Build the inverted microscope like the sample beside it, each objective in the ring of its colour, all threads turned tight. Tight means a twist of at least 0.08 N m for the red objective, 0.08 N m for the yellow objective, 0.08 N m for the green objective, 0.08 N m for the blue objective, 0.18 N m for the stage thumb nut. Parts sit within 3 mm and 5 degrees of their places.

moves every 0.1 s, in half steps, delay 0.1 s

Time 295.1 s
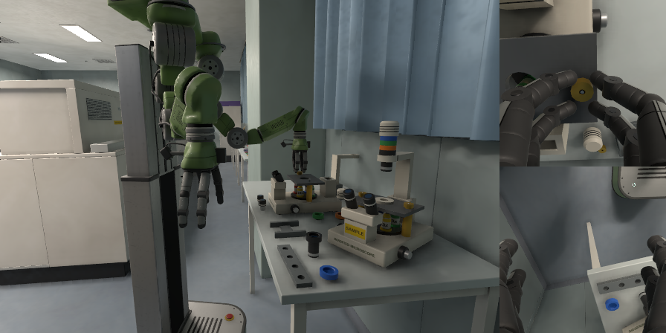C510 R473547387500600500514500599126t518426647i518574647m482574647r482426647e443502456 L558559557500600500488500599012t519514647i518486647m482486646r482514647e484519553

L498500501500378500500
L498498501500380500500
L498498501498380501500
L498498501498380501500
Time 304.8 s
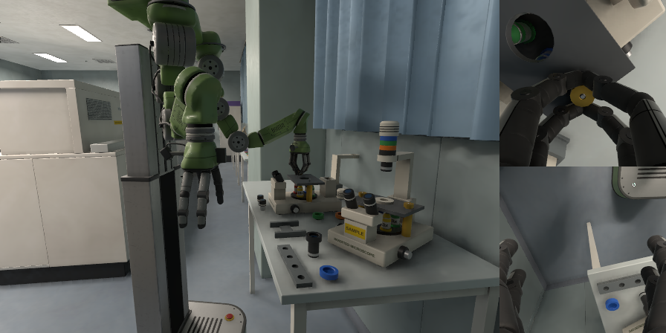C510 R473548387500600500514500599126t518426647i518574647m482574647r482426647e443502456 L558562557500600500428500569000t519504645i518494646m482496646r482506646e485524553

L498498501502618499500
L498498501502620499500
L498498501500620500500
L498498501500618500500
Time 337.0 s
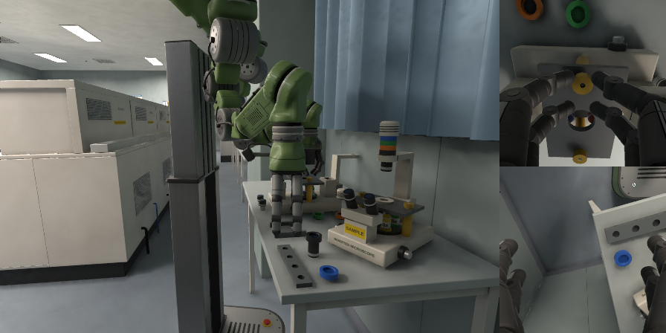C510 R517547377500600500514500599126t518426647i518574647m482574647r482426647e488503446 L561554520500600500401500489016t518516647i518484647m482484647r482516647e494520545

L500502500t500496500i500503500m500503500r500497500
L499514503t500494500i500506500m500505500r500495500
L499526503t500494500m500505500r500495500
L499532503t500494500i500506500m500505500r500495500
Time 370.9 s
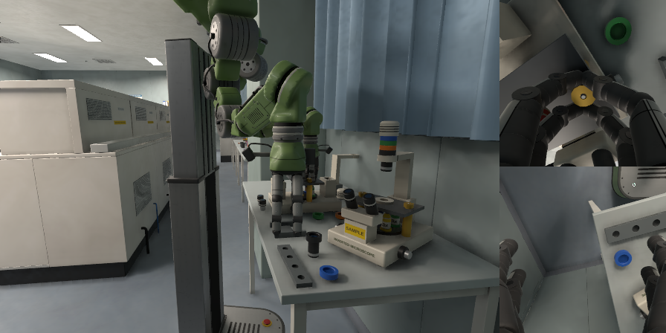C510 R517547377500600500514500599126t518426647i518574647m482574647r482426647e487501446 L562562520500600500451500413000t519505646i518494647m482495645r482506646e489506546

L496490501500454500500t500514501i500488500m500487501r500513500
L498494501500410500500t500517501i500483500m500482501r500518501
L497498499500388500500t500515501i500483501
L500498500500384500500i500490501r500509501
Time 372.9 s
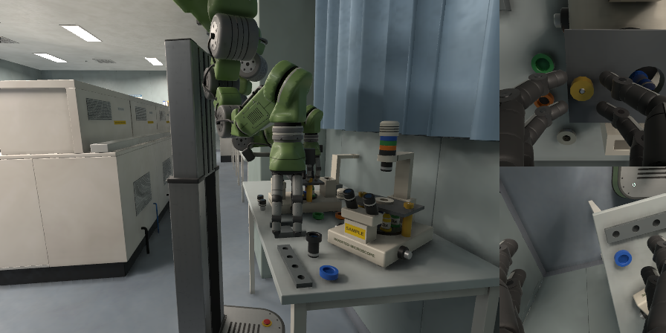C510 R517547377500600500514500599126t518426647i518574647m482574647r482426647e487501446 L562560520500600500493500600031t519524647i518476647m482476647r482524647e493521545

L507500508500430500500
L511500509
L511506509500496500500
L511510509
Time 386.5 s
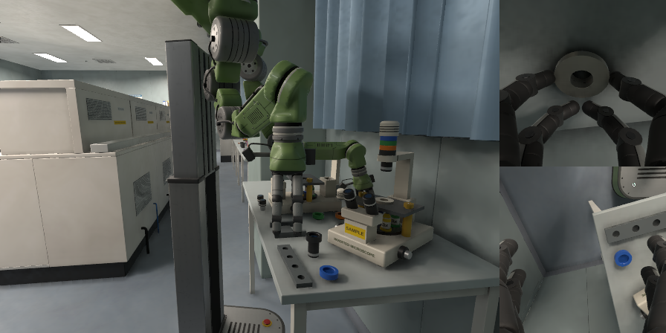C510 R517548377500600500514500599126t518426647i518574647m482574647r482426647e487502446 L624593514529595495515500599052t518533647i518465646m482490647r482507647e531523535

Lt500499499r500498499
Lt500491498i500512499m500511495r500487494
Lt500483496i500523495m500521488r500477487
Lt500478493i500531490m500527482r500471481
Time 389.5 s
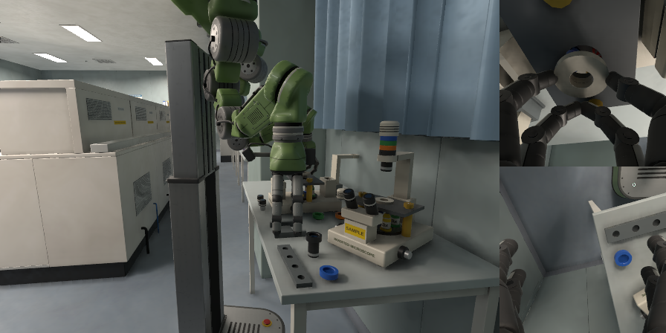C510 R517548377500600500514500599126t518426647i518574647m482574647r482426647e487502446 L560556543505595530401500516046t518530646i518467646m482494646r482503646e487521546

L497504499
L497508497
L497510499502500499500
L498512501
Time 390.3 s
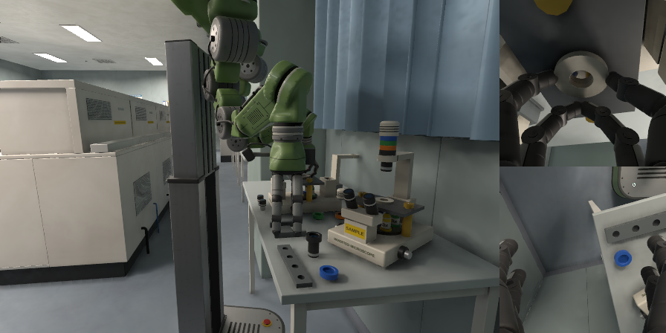C510 R517547377500600500514500599126t518426647i518574647m482574647r482426647e487502446 L560560542505595531401500516046t518530646i518467646m482494646r482503646e487522547

L498510501
L498500501
hold
L501500502
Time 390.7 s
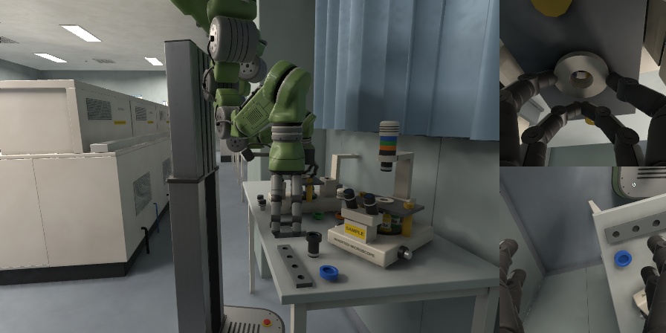C510 R517547377500600500514500599126t518426647i518574647m482574647r482426647e487502446 L560560542505595530401501516046t518530646i518467646m482494646r482503646e487523547

hold
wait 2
L498498501t500485496i500522494m500520489r500479488
Lt500496499i500507499m500506497r500493497
Lt500501500i500499500m500499500r500501500
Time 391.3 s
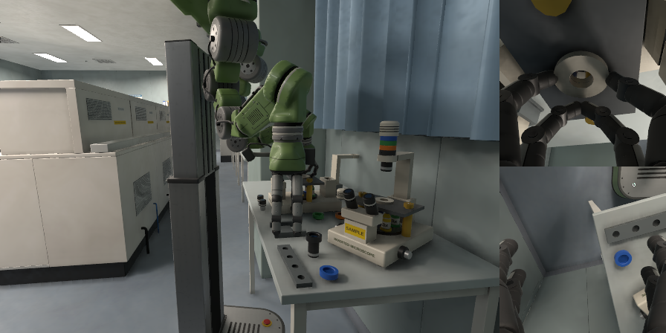C510 R517547377500600500514500599126t518426647i518574647m482574647r482426647e487502446 L560560542505595531401500516046t518530646i518467646m482494646r482504646e487523547

Lt500501500i500499500m500499500
Lt500501500i500499500m500499500r500502500
L498496501t500502500i500498500m500499500r500502500
L498480501t500506500i500494500m500492500r500508500
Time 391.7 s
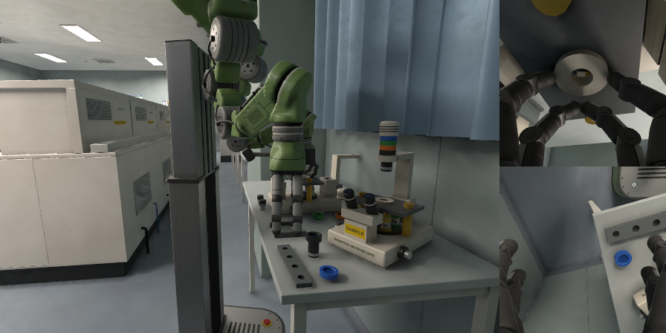C510 R517547377500600500514500599126t518426647i518574647m482574647r482426647e487502446 L560560542505595531401500516051t518532646i518465646m482491646r482506647e487523547

L501462497499502498500t500511500i500489500m500481500r500519500
L506442479498510501500t500516500i500485500m500471500r500529500
L512428454498520501500t500511500m500474500r500529500
L522430425498530501500t500505500i500495500
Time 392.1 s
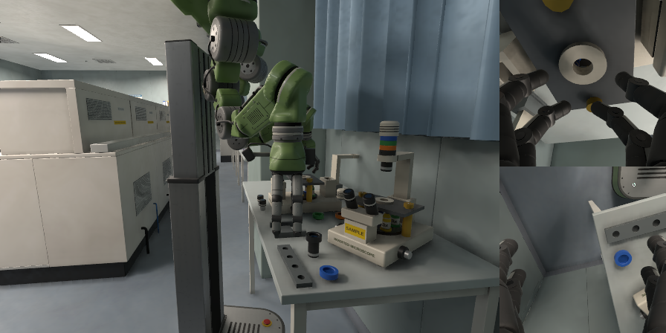C510 R517547377500600500514500599126t518426647i518574647m482574647r482426647e487502446 L560553541506595530402501519072t518543646i518455646m482475647r482522647e488519547

L528440405500538500500t500499500i500501500m500492500
L530444393500544500500t500497500i500503500r500504500
L530444393497544499500t500496500i500504500r500502500
L531446395497540499500t500496500i500504500
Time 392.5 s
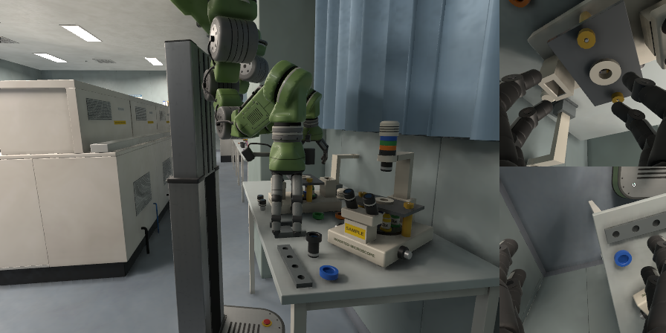C510 R517547377500600500514500599126t518426647i518574647m482574647r482426647e487502446 L565541525512595528408500540081t518547646i518451646m482459647r482541647e497507545

L529448402499534498500i500505500
L522458425499524498500
L515468449497514499500
L506482475
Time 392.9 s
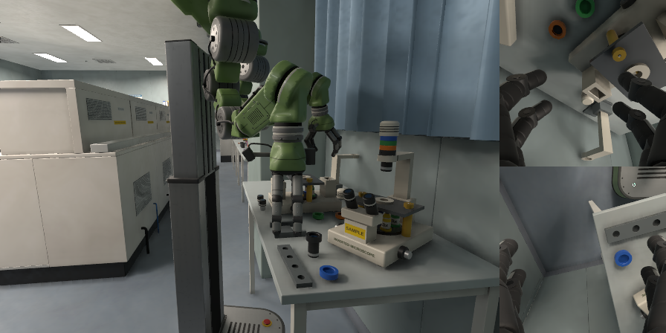C510 R517548377500600500514500599126t518426647i518574647m482574647r482426647e487502446 L572530503520595524423500564071t518543646i518456646m482458647r482542647e507499537

hold
hold
hold
hold
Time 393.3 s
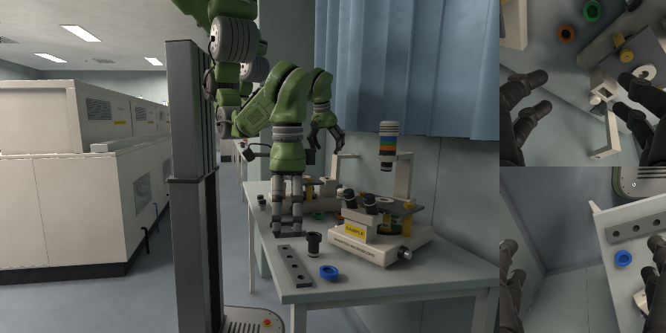C510 R517548377500600500514500599126t518426647i518574647m482574647r482426647e487502446 L572528499520595523425500566070t518543646i518457646m482458647r482542647e509497535

hold
L503500501
hold
hold
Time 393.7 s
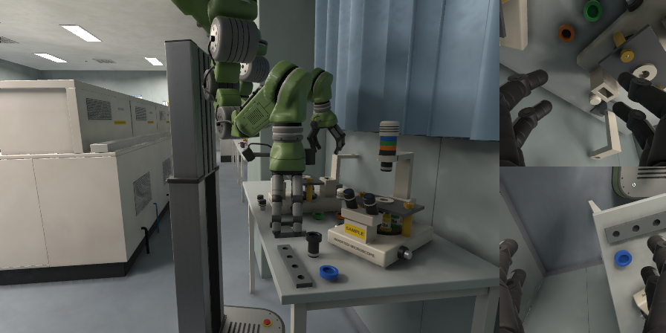C510 R517548377500600500514500599126t518426647i518574647m482574647r482426647e487502446 L573528499521595523425501566070t518543646i518457646m482458647r482542647e509497535

hold
R499502503 L499502503
R499512503e500514500 L498514501e498512501
R498528501e500528500 L498528501e498526501
R498544501e500540500 L499544503e498542501
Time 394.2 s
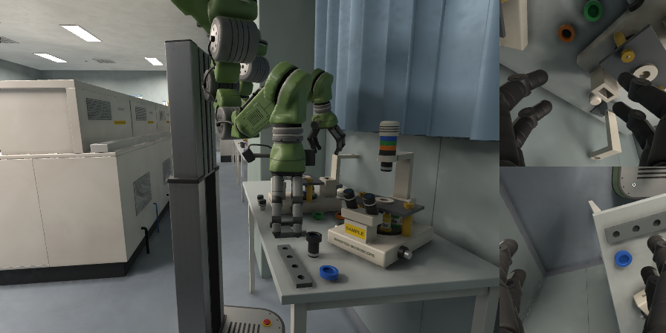C510 R517549377500600500514500599126t518426647i518574647m482574647r482426647e487503446 L573529499521595523425501566070t518543646i518457646m482458647r482542647e509498535

R498550501e500546500 L499550503e498550501
R501548502e500548500 L498550501e500550500
R501544502e500548500 L498546501e500546500
R499544503e500546500 L499544503e500546500
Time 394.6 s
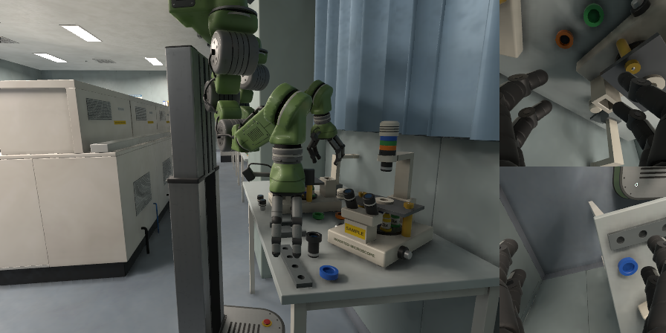C510 R517559377500600500514500599126t518426647i518574647m482574647r482426647e487512446 L573539499521595523425501566070t518543646i518457646m482458647r482542647e509508535

R499544503e500546500 L499544503e500546500
R498544501e500546500 L498544501e500546500
R498544501e500546500 L498544501e500546500
R498542501e500544500 L499542503e500542500
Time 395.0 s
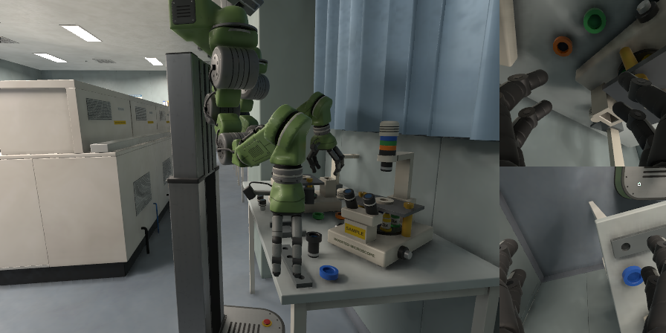C510 R517569377500600500514500599126t518426647i518574647m482574647r482426647e487522446 L573549499521595523425501566070t518543646i518457646m482458647r482542647e509518535

R499534503e500538500 L499534503e500536500
R499518503e500526500 L499520503e501522497
hold
L498500501
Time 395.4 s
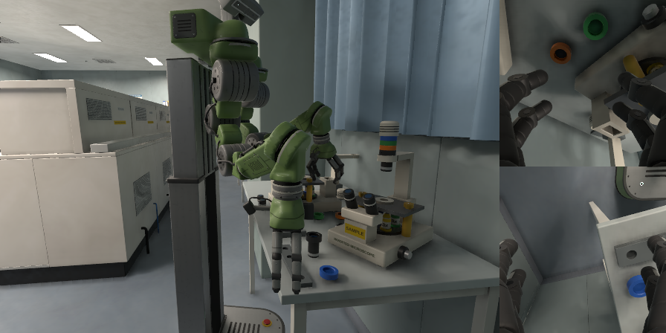C510 R517576377500600500514500599126t518426647i518574647m482574647r482426647e487530446 L573556499521595523425501566070t518543646i518457646m482458647r482542647e509525535

R498500501
hold
hold
L516504518508500497500t500494500i500506500m500505500r500494500
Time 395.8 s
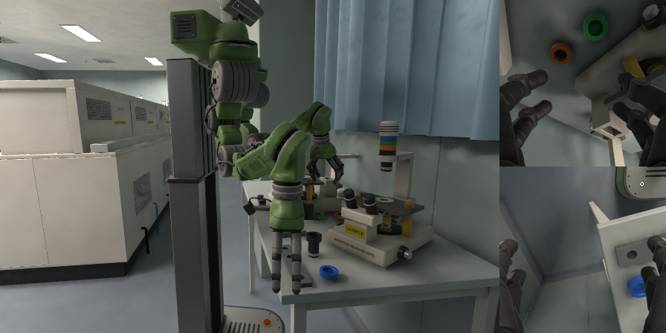C510 R517576377500600500514500599126t518426647i518574647m482574647r482426647e487530446 L573556499521595523425501566070t518543646i518457646m482458647r482542647e509525535

L537508534518498496500t500489500i500511500m500511500r500489500
L566514546533496498500t500488500i500512500m500512500r500488500
L593516552545498502500t500497500i500504500m500504500r500496500
L603514563557510515500t500491498i500514497m500514497r500486497
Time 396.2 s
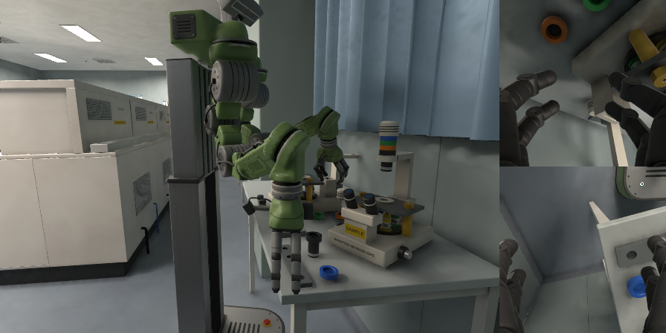C510 R517576377500600500514500599126t518426647i518574647m482574647r482426647e487530446 L583558507521590539424490564049t518532646i518467646m482468647r482532647e513525532

L596512576565524531500t500497500i500504500m500503500r500497500
L579508588565536550500t500493499i500509499m500510498r500490498
L562508593562544568500t500501501i500497501m500497501r500503501
L546506596554546581500i500497501e565482485
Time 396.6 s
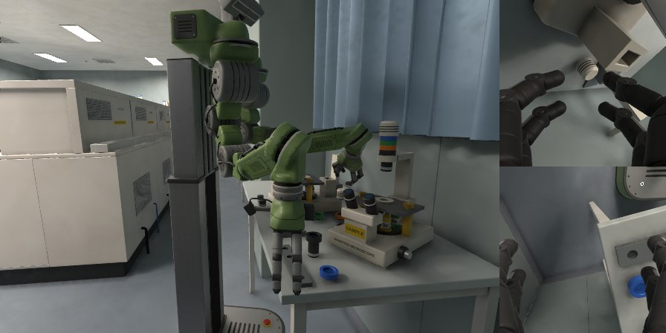C510 R517576377500600500514500599126t518426647i518574647m482574647r482426647e487530446 L602560524509568572446442561036t518526646i518475646m482476646r482524645e530519522

L537506593546542590500r500505501e559500493
Re499500498 L532506591538536597500e557516500
L527508590531532601500
L522510592524526604500
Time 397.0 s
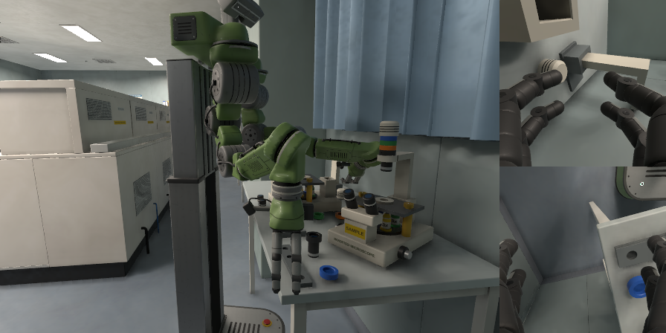C510 R517576377500600500514500599126t518426647i518574647m482574647r482426647e487530446 L609561544495543590514411544041t518528646i518471647m482472646r482529646e543518521

L517516591516522606500
L512532582506516608500
L510546577500512608500
L521544582488510599500
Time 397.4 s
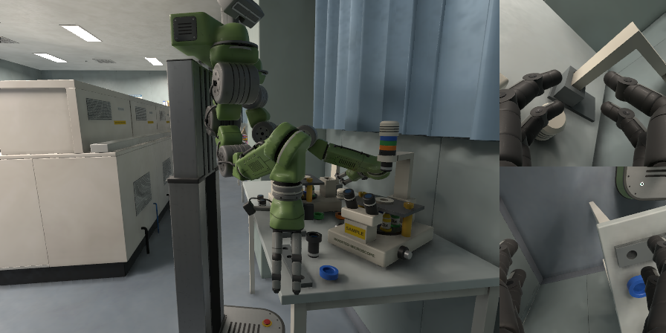C510 R517576377500600500514500599126t518426647i518574647m482574647r482426647e487530446 L613566562480525595578446531041t518528646i518471647m482472646r482529646e556517523

L531536587479506585500
L523526577478504560500
L507518559483502537500
L497510535489502518500
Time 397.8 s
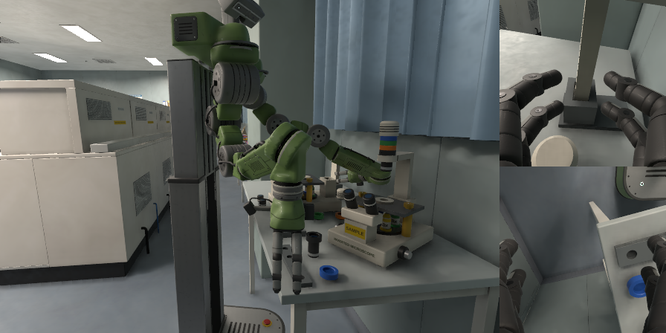C510 R517576377500600500514500599126t518426647i518574647m482574647r482426647e487530446 L617572576471522593595494531041t518528646i518471647m482472646r482529646e570517530

hold
Le475550506
hold
hold
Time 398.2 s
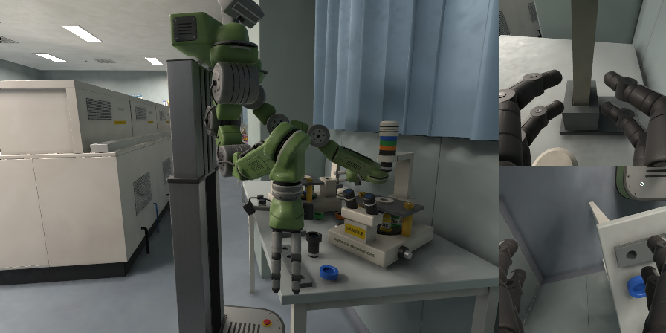C510 R517576377500600500514500599126t518426647i518574647m482574647r482426647e487530446 L617573581470524592595503530041t518528646i518471647m482472646r482529646e571517532

hold
hold
hold
hold
L492502513e488516508
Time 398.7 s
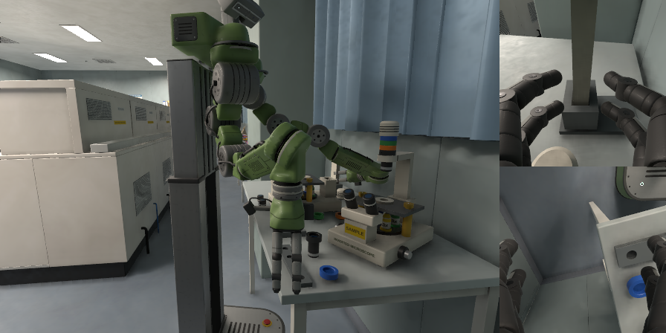C510 R517576377500600500514500599126t518426647i518574647m482574647r482426647e487530446 L617573581470525592595503530041t518528646i518471647m482472646r482529646e571517532

L487506525498500501500e476530516
L484508535e471538520
L485508537e473534520
L486508534e476532516
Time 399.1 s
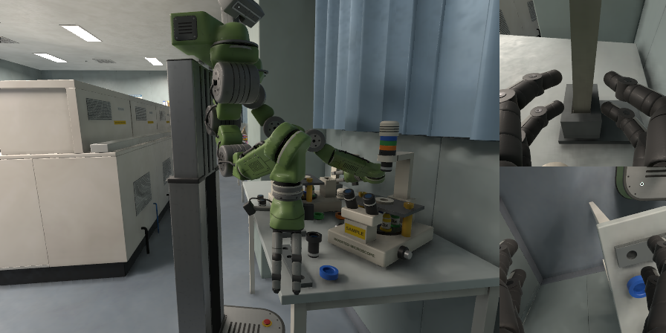C510 R517576377500600500514500599126t518426647i518574647m482574647r482426647e487530446 L615575585470525592595504530041t518528646i518471647m482472646r482529646e566522535

L488506527e479528513
L493502517e488516508
Le497506503
hold
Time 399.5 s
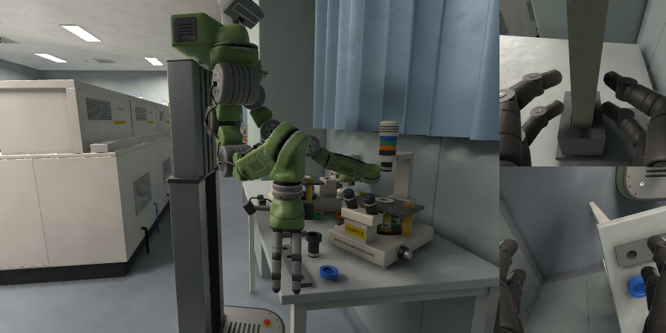C510 R517576377500600500514500599126t518426647i518574647m482574647r482426647e487530446 L613576591470525592595504530041t518528646i518471647m482472646r482529646e562528538

hold
Lt500498500i500503500m500503500r500498500
Lt500495500i500505500m500505500r500496500
Li500505500r500496500
Lt500495500i500505500m500505500r500496500
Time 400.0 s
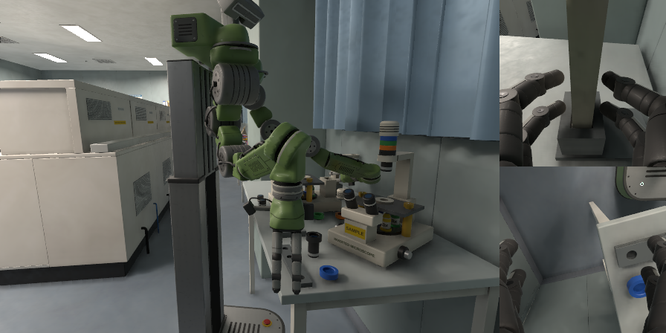C510 R517576377500600500514500599126t518426647i518574647m482574647r482426647e487530446 L613576591470525592595504530035t518525646i518474647m482475646r482526646e562528538

Lt500496500i500505500m500505500r500496500
Lt500496500i500505500m500505500r500496500
Lt500496500i500505500m500505500r500496500
Lt500496500i500505500m500505500r500496500
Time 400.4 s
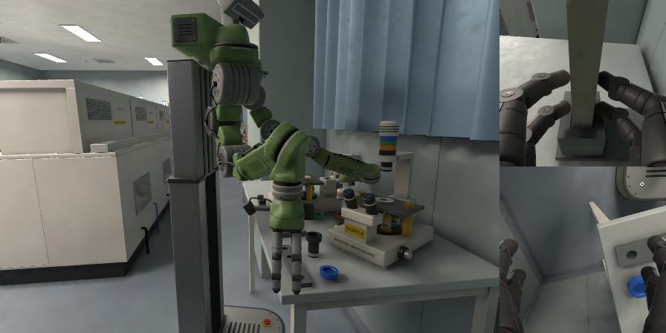C510 R517576377500600500514500599126t518426647i518574647m482574647r482426647e487530446 L613576591470525592595504530024t518520646i518480647m482480646r482522646e562528538

Lt500496500i500505500m500505500r500496500
Lt500501500i500505500m500501500r500496500
Lt500501500i500500499r500496500
Lt500493497i500510496m500510496r500492497
Lt500479491i500528486m500528486r500474487
Lt500469483i500542473m500542473r500459474
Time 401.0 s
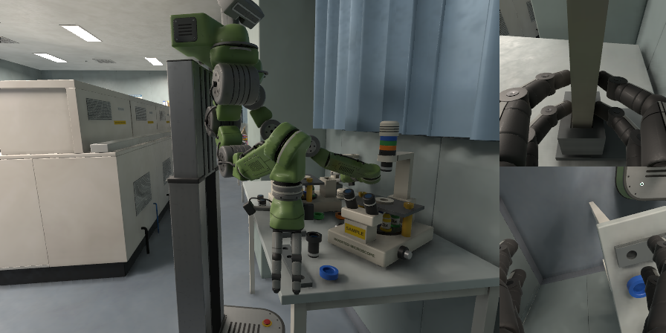C510 R517576377500600500514500599126t518426647i518574647m482574647r482426647e487530446 L613576591470525592595504530019t518518646i518483646m482483647r482518647e562528538

Lt500467481i500545469m500545469r500456470
Lm500544470r500457471
Li500544470
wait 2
L496478501
L496456501
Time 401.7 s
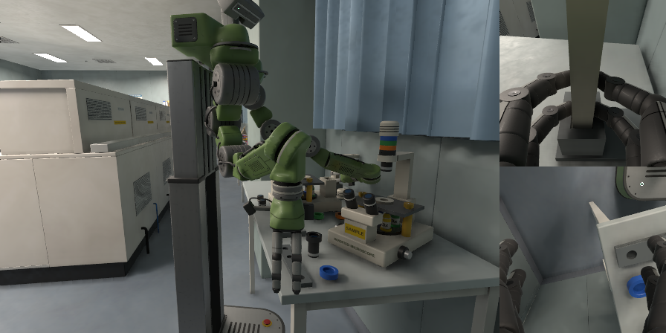C510 R517576377500600500514500599126t518426647i518574647m482574647r482426647e487530446 L613576591470525592595504530015t518516645i518485646m482485646r482516645e562528538

L498440501
L496434499
L489432504501498497500
L477436512501494497500
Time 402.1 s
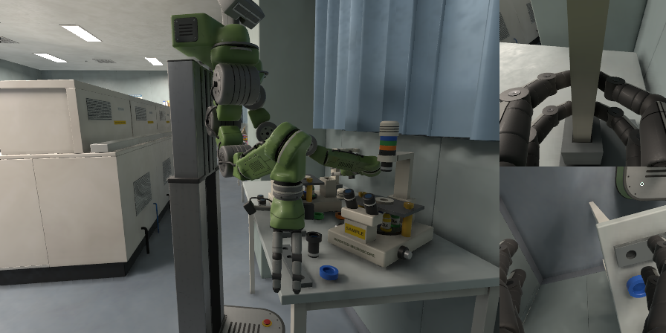C510 R517576377500600500514500599126t518426647i518574647m482574647r482426647e487530446 L613566591470526592595504530015t518516646i518485646m482485646r482516645e558526538

L444454535499488496500
L411474557494482494500
L392492569491474492500
L389498572491468492500
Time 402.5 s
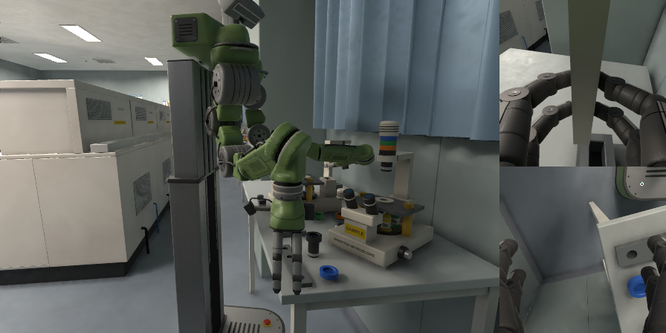C510 R517576377500600500514500599126t518426647i518574647m482574647r482426647e487530446 L602557597464529589593503536015t518516646i518485646m482485646r482516645e548526542

L391500572492462494500
L390498570492460496500
L391496572495456497500
L391498572497454499500
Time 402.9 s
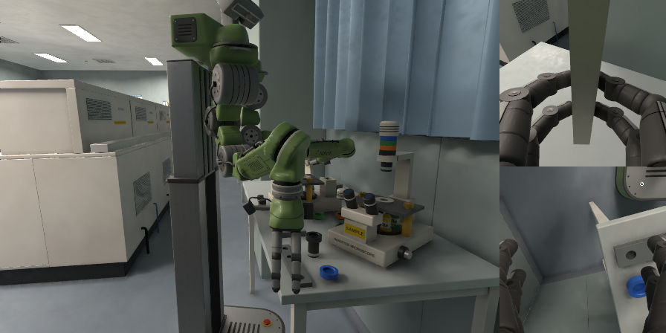C510 R517576377500600500514500599126t518426647i518574647m482574647r482426647e487530446 L579557612445537575581502558015t518516646i518485646m482485646r482516645e538526549

L389498572499454503500
L389500572499454504500
L389498572503456508500
L389500572506458511500
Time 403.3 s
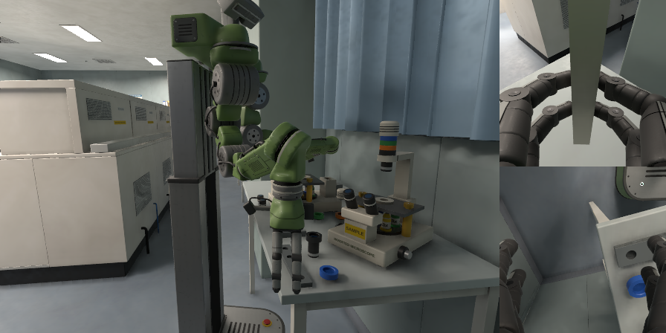C510 R517576377500600500514500599126t518426647i518574647m482574647r482426647e487530446 L555558627424538552558505581015t518516646i518485646m482485646r482516645e535524559

L388500570508462512500
L388498570508468512500
L393496567506474511500
L402496560505480509500
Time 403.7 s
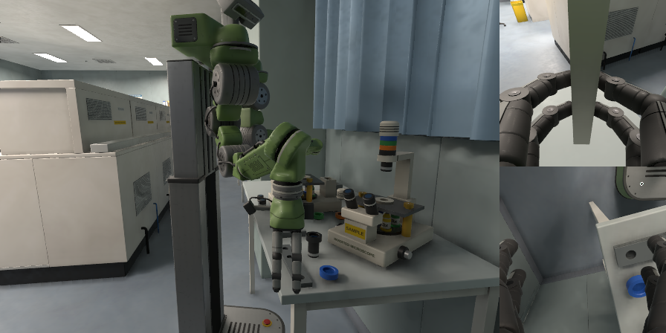C510 R517576377500600500514500599126t518426647i518574647m482574647r482426647e487530446 L535558639411531532535505593015t518516646i518485646m482485646r482516645e533524570

L424496544504488507500r500458473
L452496526503494503500
L478496511503498501500
hold
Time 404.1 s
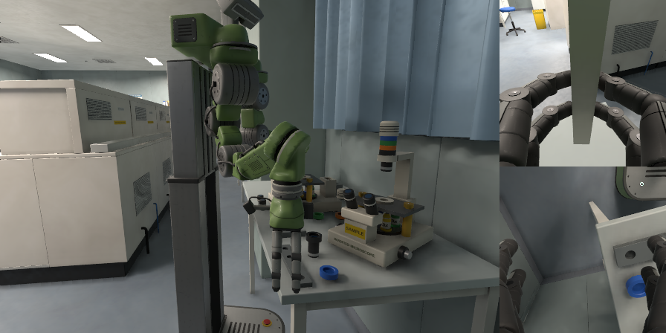C510 R517575377500600500514500599126t518426647i518574647m482574647r482426647e487530446 L516558651405526520522505597015t518516646i518485646m482485645r482516645e529526577

hold
L499496498
hold
hold
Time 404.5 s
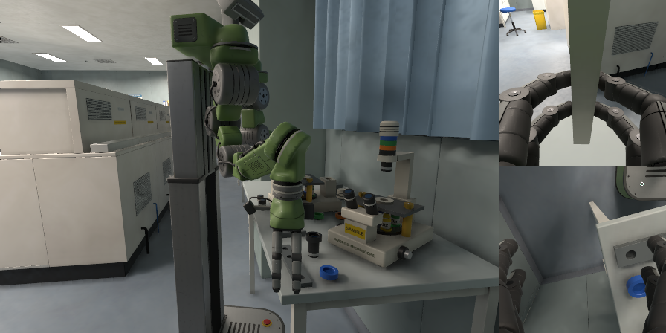C510 R517576377500600500514500599126t518426647i518574647m482574647r482426647e487530446 L515558651405525520522505597015t518516646i518485646m482485646r482516645e529526578

hold
L499494496
hold
hold
hold
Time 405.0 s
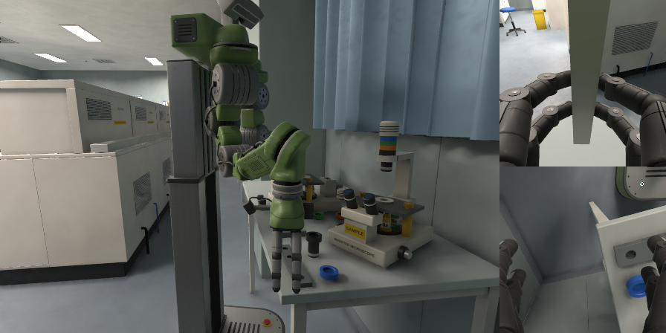C510 R517576377500600500514500599126t518426647i518574647m482574647r482426647e487530446 L515557651405525520522505597015t518516646i518485646m482485646r482516645e529526577

hold
R499490498e500488500 L497486499e500490500
R499474498e500472500 L497470497e499476498
R497458497e500460500 L497454497e499462498
R497452497e500456500 L499448496e499456498
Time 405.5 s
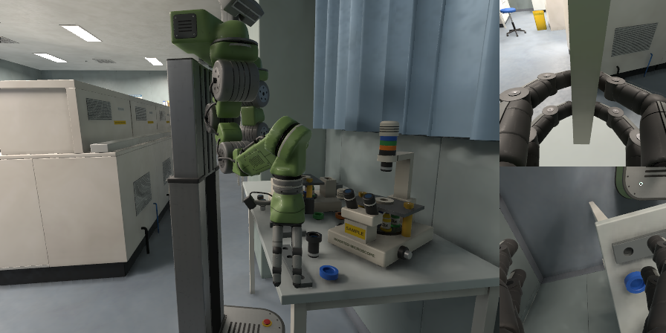C510 R517572377500600500514500599126t518426647i518574647m482574647r482426647e487527446 L515554651405525520522504597015t518516646i518485646m482485646r482516645e529524577

R497452497e500454500 L499446498e500454500
R499456498e500454500 L499450498e500456500
R499458498e500456500 L497454499e500456500
R499464498e500460500 L497460499e500458500
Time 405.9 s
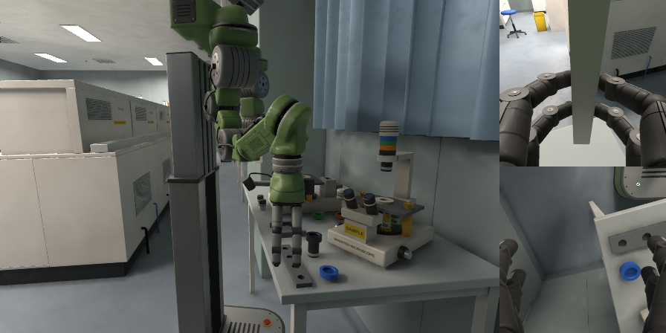C510 R517563377500600500514500599126t518426647i518574647m482574647r482426647e487518446 L515544651405525520522505597015t518516646i518485646m482485646r482516645e529515577

R497476497e501470502 L497472497e500468500
hold
L499496496
hold
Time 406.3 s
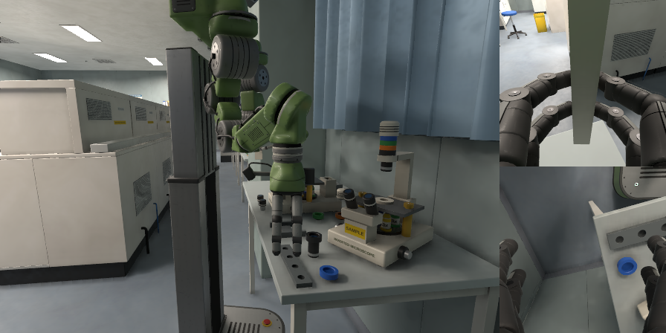C510 R517557377500600500514500599126t518426647i518574647m482574647r482426647e487512446 L515539651405525520522505597015t518516646i518485646m482485646r482516645e529508577

L499494498
hold
B497499502
B489495510
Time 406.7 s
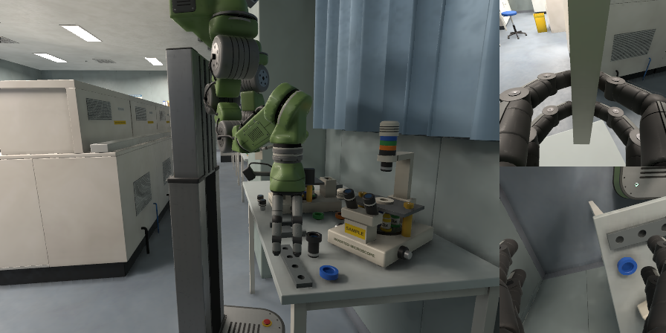C510 R517557377500600500514500599126t518426647i518574647m482574647r482426647e487512446 L515539651405525520522505597015t518516646i518485646m482485646r482516645e529508577

B476488521
L488494496502500499500 B463481532
L483492493 B453476539
B447473544
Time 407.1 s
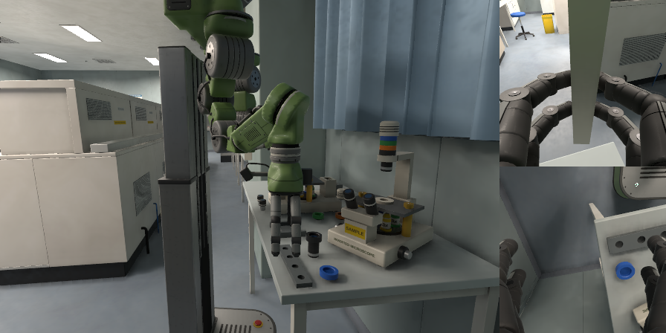C510 R516557377499600500509500600126t518426647i518574647m482574647r482426647e481512443 L499540650404524515517505598015t518516646i518485646m482485646r482516645e515509577

B446472545
B449473544
B457477538
B467482530
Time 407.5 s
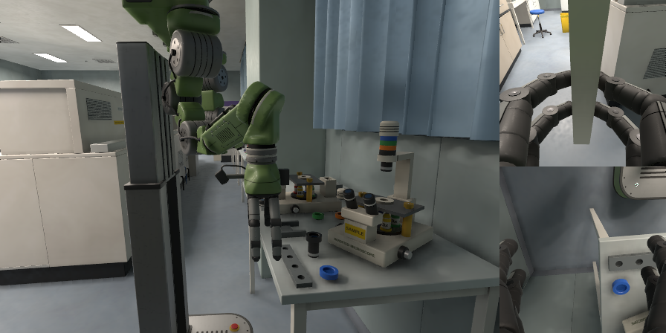C510 R504557373501600500494500600126t518426647i518574647m482574647r482426647e464512436 L447539641403526501502504600015t518516646i518485646m482485646r482516645e480508572

B479489519
hold
hold
hold
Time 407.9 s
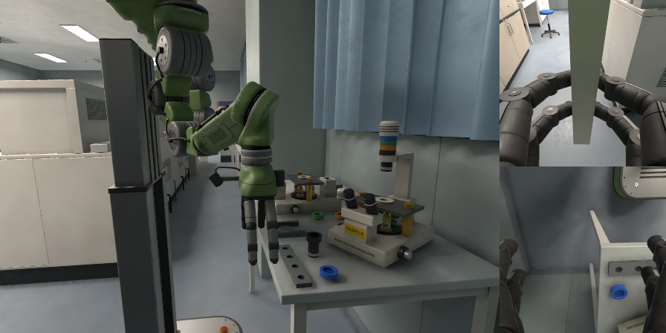C510 R502557371500600500490500599126t518426647i518574647m482574647r482426647e457512431 L433539636403525497498504600015t518516646i518485646m482485646r482516645e465508569

hold
hold
hold
hold
